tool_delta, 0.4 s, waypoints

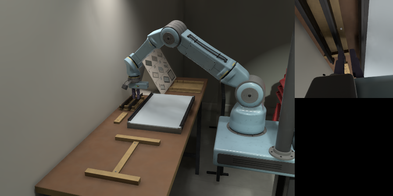R -86 515 1402, 0 100 1, 96 0 -29, 14. Base. Camera 583, -1 35 94, 100 3 0

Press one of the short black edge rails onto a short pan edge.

R542486523500500501500
